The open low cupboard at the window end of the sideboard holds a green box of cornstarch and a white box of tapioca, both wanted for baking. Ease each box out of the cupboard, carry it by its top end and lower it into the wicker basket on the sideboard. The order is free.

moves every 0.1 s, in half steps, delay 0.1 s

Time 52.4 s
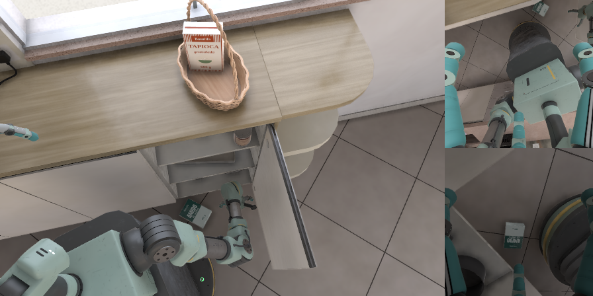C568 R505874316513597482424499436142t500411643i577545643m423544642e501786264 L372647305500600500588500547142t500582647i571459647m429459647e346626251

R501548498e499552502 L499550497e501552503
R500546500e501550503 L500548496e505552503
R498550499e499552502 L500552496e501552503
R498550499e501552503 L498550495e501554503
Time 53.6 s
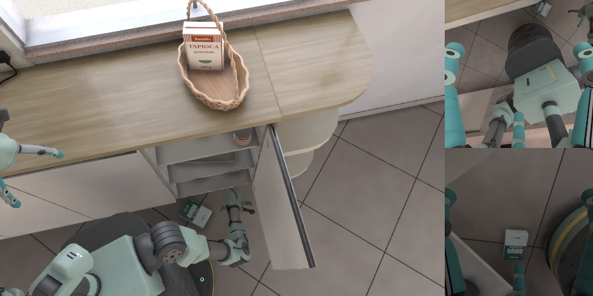C568 R505900316513597482424499436142t500411643i577545643m423544642e501813264 L372674305500600500588500547142t500582647i571459647m429459647e347653251

R500528500e504540497 L500530496e522542501
R501518498e502526501 L502518496e515528502
Le504512502
L497502496
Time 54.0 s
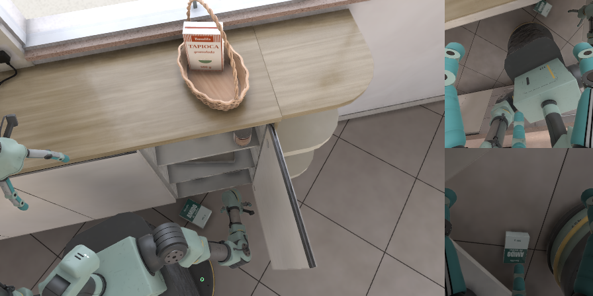C568 R505905316513597482424499436142t500411643i577545643m423544642e501818263 L372679305500600500588500547142t500582647i571459647m429459647e349659250

hold
hold
hold
R498500499 L499500497
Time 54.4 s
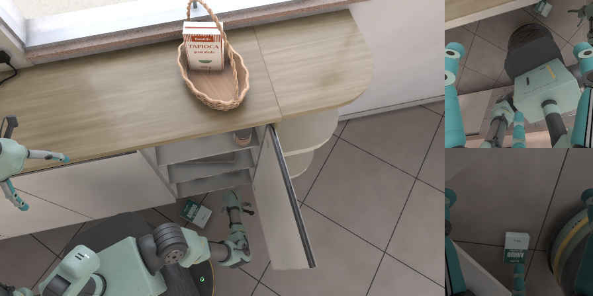C568 R505905316514597482424499436142t500411643i577545643m423544642e501818263 L372679305500600500588500547142t500582647i571459647m429459647e349659250

R498506499e499510502 L499506497e505510503
R500518500e499522502 L499518497e505522503
R500534500e499538502 L499534497e505538503
R500548500e498548504 L499550497e495548502
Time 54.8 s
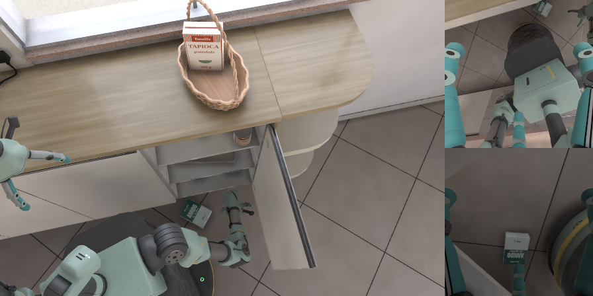C568 R505908316513597482424499436142t500411643i577545643m423544642e501821263 L372682305500600500588500547142t500582647i571459647m429459647e349661251

R498560499e496556507 L498564495e480554503
R498562499e497558505 L498566495e480556503
R501558498e498556504 L498560495e489556503
R501552498e499554502 L499552497e501556503
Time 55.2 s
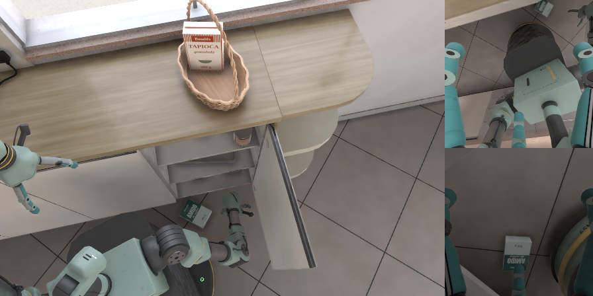C568 R505919316514597482424499436142t500411643i577545643m423544642e501830264 L372693305500600500588500547142t500582647i571459647m429459647e346671251

R501550498e499554502 L499550497e503554504
R500550500e499554502 L499550497e503554504
R500548500e499554502 L497550496e502554501
R500546500e501552503 L498548495e504554502
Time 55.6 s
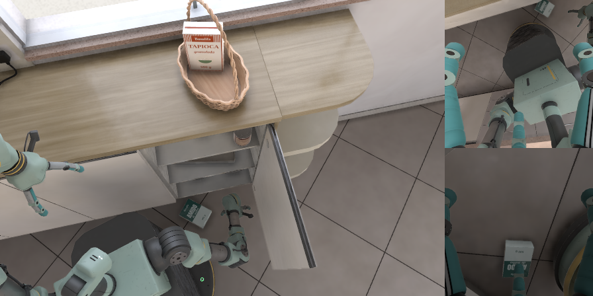C568 R505928316513597482424499436142t500411643i577545643m423544642e501839264 L372702305500600500588500547142t500582647i571459647m429459647e346680251

R500546500e502552501 L500550496e504554502
R500548500e502552501 L500550496e504554502
R498550499e499554502 L499552497e501554503
R498546499e500552500 L499548497e508552502
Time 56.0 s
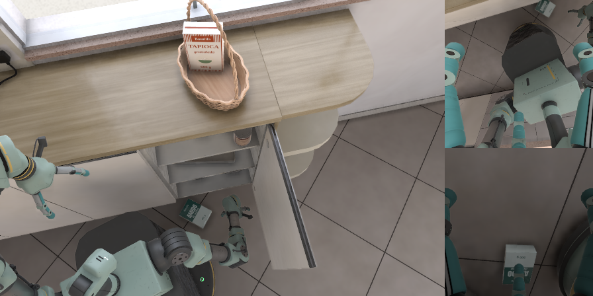C568 R505937316513597482424499436142t500411643i577545643m423544642e501848264 L372710305500600500588500547142t500582647i571459647m429459647e346689251

R498536499e504548497 L499538497e522550501
R501522498e504534497 L499522497e522534501
L500508496
hold
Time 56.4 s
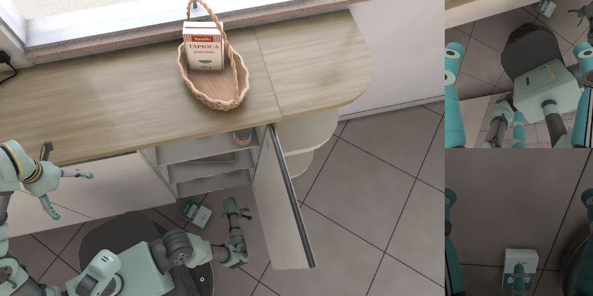C568 R505942316513597482424499436142t500411643i577545643m423544642e501855263 L372716305500600500588500547142t500582647i571459647m429459647e349696250

hold
hold
hold
R490500501504500502500
R477502504505500503500
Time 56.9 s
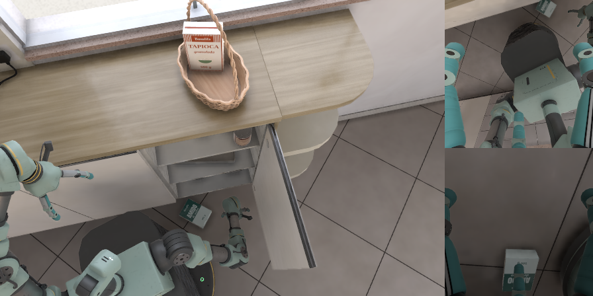C568 R505942316513597482424499436142t500411643i577545643m423544642e501855263 L372716305500600500588500547142t500582647i571459647m429459647e349695250

R460508506511502506500
R445512509516504509500
R424518513522506514500
R409524516524506518500
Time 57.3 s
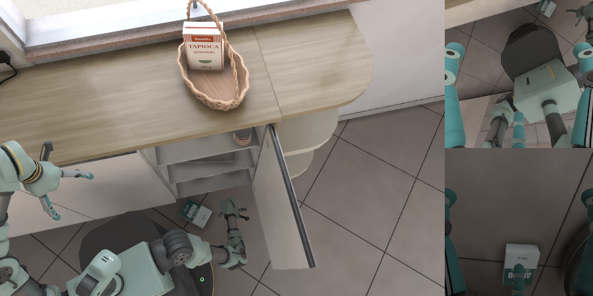C568 R498944318509599488423500437142t500411643i577545643m423544642e498857260 L372716305500600500588500547142t500582647i571459647m429459647e349695250

R395530520526506523500e450528475
R387534522525506525500e444530478
R384536525525508530500e441530483
R383536527522508530500e442528493
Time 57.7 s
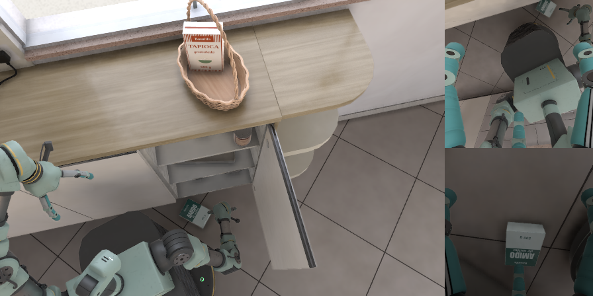C568 R480950321496600503420498439142t500411643i577545643m423544642e489861257 L372716305500600500588500547142t500582647i571459647m429459647e349695251

R384538528519508531500e443526503
R385538530517506532500e444526515
R391538531515506531500
R401536535511506529500
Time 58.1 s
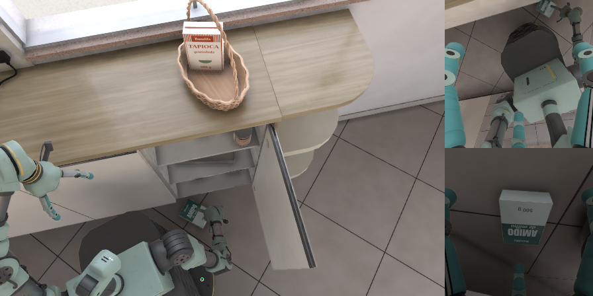C568 R459956327478597514419490442142t500411643i577545643m423544642e480866258 L372716305500600500588500547142t500582647i571459647m429459647e349695251

R415532531509504525500
R430526528506502522500
R448518519503502515500
R465512515503502511500
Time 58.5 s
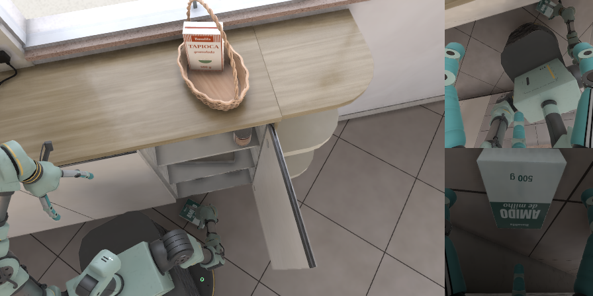C568 R445962332464591519420481443142t500411643i577545643m423544642e474868264 L372716305500600500588500547142t500582647i571459647m429459647e349695251

R480504507
R492502502501500503500
hold
hold
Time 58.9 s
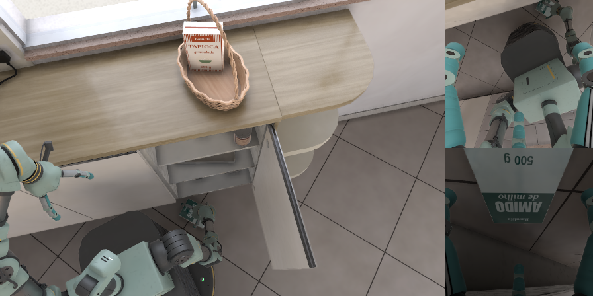C568 R441964334461590520420478444142t500411643i577545643m423544642e472869266 L372716305500600500588500547142t500582647i571459647m429459647e349695250

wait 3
R502496501
R501496503
hold
hold
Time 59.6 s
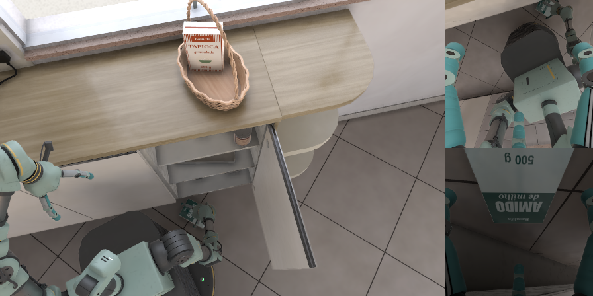C568 R441963334461590520420478444142t500411643i577545643m423544642e472869266 L372716305500600500588500547142t500582647i571459647m429459647e349695251

hold
R491502504
R482508508
R465516517498502499500
R455524523499502497500
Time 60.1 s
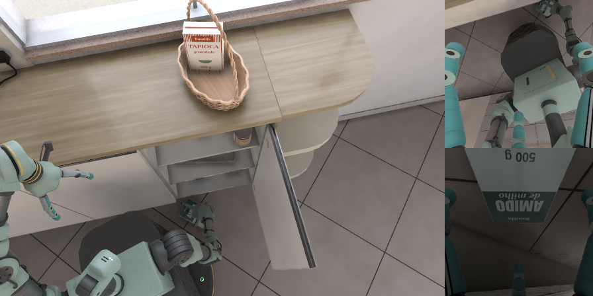C568 R439964335461590520420478444142t500411643i577545643m423544642e470869268 L372716305500600500588500547142t500582647i571459647m429459647e349695251

R446530527
R446532527
R452530524
R462526520
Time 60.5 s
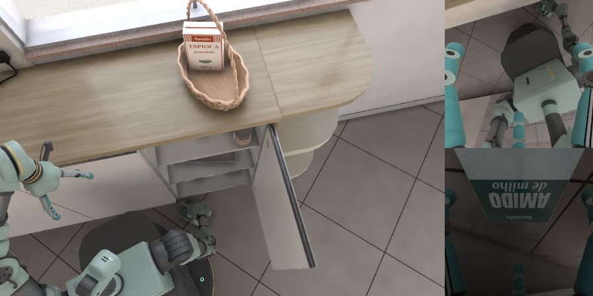C568 R431970340462590520420478445142t500411643i577545643m423544642e462871277 L372716305500600500588500547142t500582647i571459647m429459647e349695250

R472522514
R477520513499500497500
R481516510
R482514508
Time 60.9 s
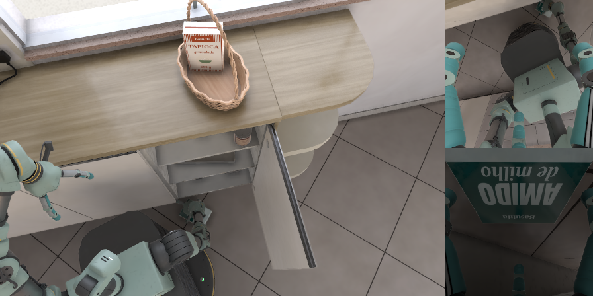C568 R426974342463591520419479445142t500411643i577545643m423544642e456870283 L372716305500600500588500547142t500582647i571459647m429459647e349695250

R485514506
R488514505
R490512506
R491510504
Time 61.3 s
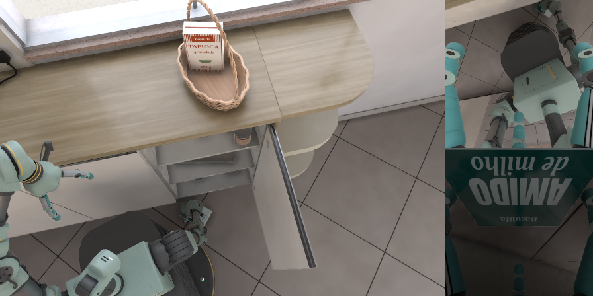C568 R423977343463591520419479445142t500411643i577545643m423544642e453870288 L372716305500600500588500547142t500582647i571459647m429459647e349695250

R494506503
R495504502
hold
hold
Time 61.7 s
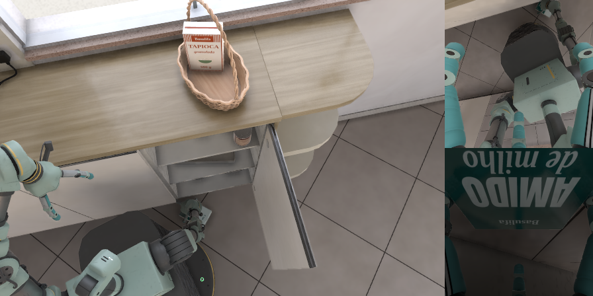C568 R422979344463591520419479445142t500411643i577545643m423544642e451869291 L372716305500600500588500547142t500582647i571459647m429459647e349695250

hold
hold
Rt500510504i493496504m506496504
Rt500513504i489494504m509495504
Rt500511503i490494503m509495503
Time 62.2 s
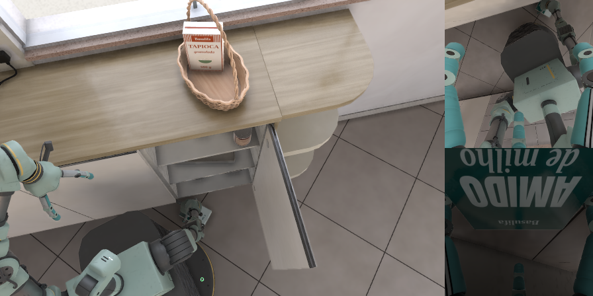C568 R422979344463591520419479445142t500419646i572541645m428542645e451869291 L372716305500600500588500547142t500582647i571459647m429459647e349695250

Ri491495501m509495501
Rt500490497i500500501m512493501
Rm511494500
Rm510494500
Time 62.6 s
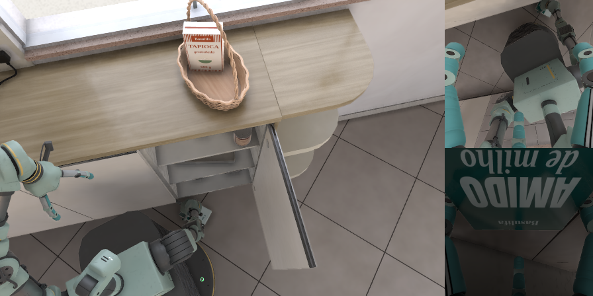C568 R422979344463591520419479445139t500414644i569540646m441534647e451869291 L372716305500600500588500547142t500582647i571459647m429459647e349695250

Rt500509504i494496502m501499501
Rt500516505i486492503m505497502
Rt500519506i481488504m511493502
Rt500515504i482487503m513492501
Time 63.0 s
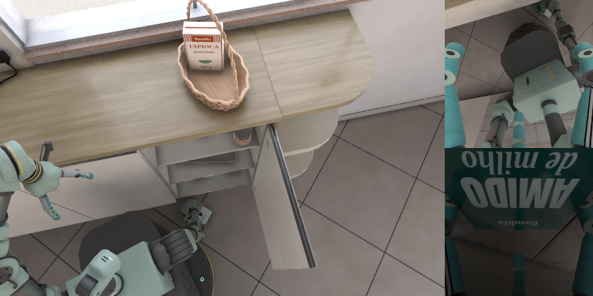C568 R422979344463591520419479445125t500422647i563539647m449530648e451869291 L372716305500600500588500547142t500582647i571459647m429459647e349695250

Ri484486503
Ri486485503
R500496500i487484503
hold
hold
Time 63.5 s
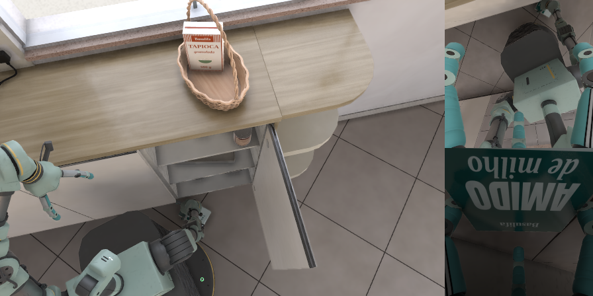C568 R422979344463591520419479445118t500422647i561541647m457524649e451869291 L372716305500600500588500547142t500582647i571459647m429459647e349695250

hold
Rt500511503i487482504
hold
R502494501
hold
Ri487481503
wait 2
R505490498
R511482497
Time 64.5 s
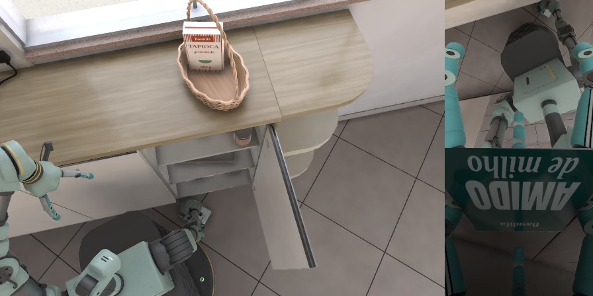C568 R422979344463591520419479445118t500422647i562541647m457524649e451869291 L372716305500600500588500547142t500582647i571459647m429459647e349695250

R521470495500498500500i487480504
R526462494498496499500e532508449
R534456492497496496500e538506448
R541452488498496495500e540506449
